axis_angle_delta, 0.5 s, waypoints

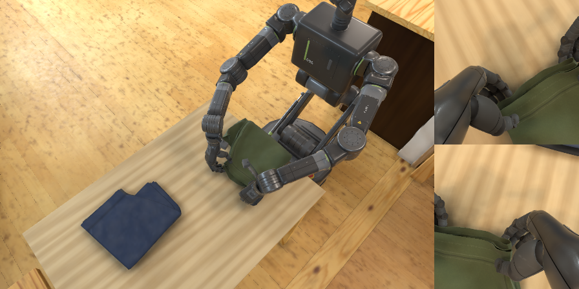R 617 -9 800, -44 43 -79, 84 -11 -53, 30, tips 15 25 124, 21 69 126, 4 70 125, -13 70 122, -27 72 109. L 616 129 799, -54 -31 -79, -84 11 53, 30, tips 15 -24 125, 21 -69 125, 4 -70 125, -13 -70 122, -27 -71 109. Base. Camera 1074 427 1965, -36 -39 -85, -73 69 -1

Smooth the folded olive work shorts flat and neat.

right position: 1.7 -0.6 1.9; rotation: -0.14 -0.99 -0.03 9.8; gripper: 3.0; thumb: 0.0 0.0 0.0; index: 0.0 0.1 0.0; middle: 0.0 0.0 0.0; ring: 0.0 0.0 0.0; little: 0.0 -0.1 0.0
left position: 1.8 0.4 2.1; rotation: -0.14 -0.99 -0.01 10.2; gripper: 3.0; thumb: 0.0 0.1 0.0; index: 0.0 0.0 0.0; middle: 0.0 0.0 0.0; ring: 0.0 0.0 0.0; little: 0.0 0.0 0.0
base: 0.0 0.0 0.0
